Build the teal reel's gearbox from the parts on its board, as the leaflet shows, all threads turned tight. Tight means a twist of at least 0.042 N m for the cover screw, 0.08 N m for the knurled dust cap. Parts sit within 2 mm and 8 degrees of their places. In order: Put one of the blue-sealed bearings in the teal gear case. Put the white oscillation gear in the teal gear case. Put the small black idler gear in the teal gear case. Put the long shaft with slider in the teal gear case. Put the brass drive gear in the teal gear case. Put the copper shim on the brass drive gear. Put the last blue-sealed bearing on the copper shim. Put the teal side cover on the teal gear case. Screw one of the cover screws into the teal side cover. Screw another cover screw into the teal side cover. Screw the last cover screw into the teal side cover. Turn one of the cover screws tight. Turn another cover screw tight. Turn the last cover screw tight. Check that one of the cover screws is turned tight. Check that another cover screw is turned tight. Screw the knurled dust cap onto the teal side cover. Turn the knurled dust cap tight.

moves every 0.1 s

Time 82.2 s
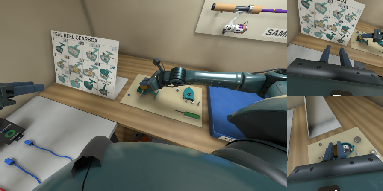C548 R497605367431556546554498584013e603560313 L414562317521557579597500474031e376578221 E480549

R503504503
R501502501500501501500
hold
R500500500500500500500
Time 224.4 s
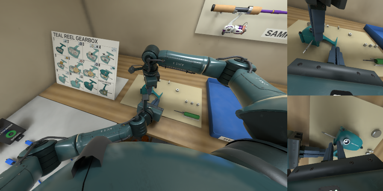C549 R509610353500600501476500597013e580558328 L520615345543534584589500455002e427592271 E480549

R500502499499441500500
R500502499500441500500
R500502499500441499500
R500502499499441499500
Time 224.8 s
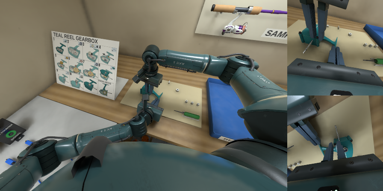C549 R509610353500600501410500544013e580556329 L520615345543534584589500455002e427592271 E480549

R500502499499441499500
R500502499499442500500
R500502499499441500500
R500502499500441500500
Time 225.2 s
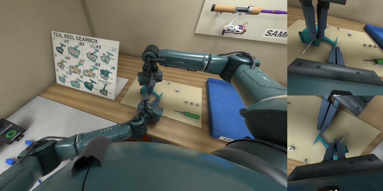C549 R509610353500600500408500461012e580554329 L520615345543534584589500455002e427592271 E480549

R500502499500445499488
R500502500500465499500
hold
hold
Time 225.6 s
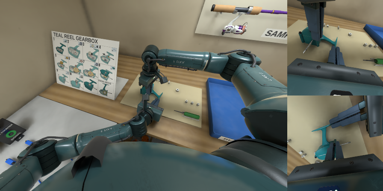C548 R509610353500600500440500420006e580553329 L520615345543534584589500455002e427592271 E480549

hold
hold
R500502501500523500500
R500502501500547500500
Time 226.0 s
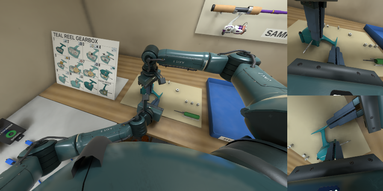C548 R509610353500600500424500435005e580554329 L520615345543534584589500455002e427592271 E480549

R500502501500556500500e501503499
R500502501500557500500
R501502501500558500500
R501502501500558500500
